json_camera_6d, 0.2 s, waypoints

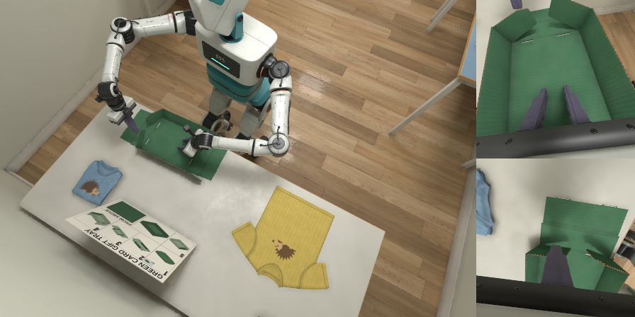R -498 -138 1233, 9 52 85, 43 -79 44, 0. L -281 -70 1283, -57 1 82, 47 -82 34, 35. Base. Camera 1196, 3 -36 -93
{"right": {"position": [-0.498, -0.138, 1.233], "rotation": [-0.900, -0.324, 0.292, 0.428, -0.789, 0.441], "gripper": 0.000}, "left": {"position": [-0.281, -0.070, 1.283], "rotation": [-0.678, -0.574, -0.459, 0.465, -0.819, 0.337], "gripper": 0.035}, "base": [0.000, 0.000, 0.000]}

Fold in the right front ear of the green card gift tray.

{"right": {"position": [-0.478, -0.165, 1.215], "rotation": [-0.901, -0.280, 0.331, 0.415, -0.776, 0.475], "gripper": 0.018}, "left": {"position": [-0.280, -0.068, 1.289], "rotation": [-0.685, -0.571, -0.452, 0.465, -0.820, 0.332], "gripper": 0.035}, "base": [0.000, 0.000, 0.000]}
